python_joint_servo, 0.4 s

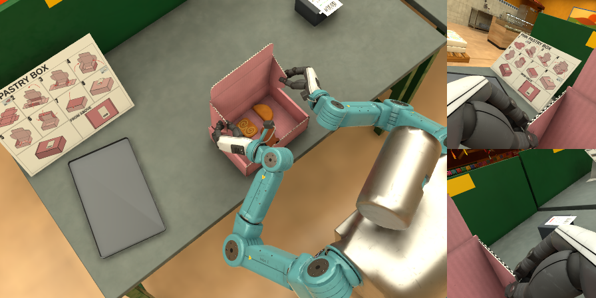R joints 59 18 -47 119 -15 -102 127, 623 -122 201, 81 36 -45, 41 -91 1, 0, tips 16 39 124, 19 55 126, 4 53 125. L joints 58 18 -46 119 -14 -100 126, 626 119 200, 80 -38 -45, -43 -90 0, 0, tips 17 -40 125, 21 -56 126, 5 -54 125. Torso joints 194. Base. Camera 66 491 1527, 34 -22 -91, -65 -76 -6
right.servo_j([1.022, 0.311, -0.818, 2.078, -0.268, -1.780, 2.210])
right.gripper.move(0.000)
right.move_thumb(0.016, 0.039, 0.124)
right.move_index(0.019, 0.055, 0.126)
right.move_middle(0.004, 0.053, 0.125)
left.servo_j([1.019, 0.315, -0.810, 2.072, -0.249, -1.750, 2.202])
left.gripper.move(0.000)
left.move_thumb(0.017, -0.040, 0.125)
left.move_index(0.021, -0.056, 0.126)
left.move_middle(0.005, -0.054, 0.125)
torso.move(0.194)
base.move(0.000, 0.000, 0.000)

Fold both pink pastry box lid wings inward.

right.servo_j([0.834, 0.422, -0.918, 2.194, -0.443, -1.624, 2.407])
right.move_thumb(0.016, 0.059, 0.116)
right.move_index(0.019, 0.039, 0.119)
right.move_middle(0.005, 0.046, 0.123)
left.servo_j([0.827, 0.426, -0.898, 2.192, -0.418, -1.589, 2.391])
left.move_thumb(0.017, -0.060, 0.116)
left.move_index(0.020, -0.042, 0.120)
left.move_middle(0.005, -0.047, 0.122)
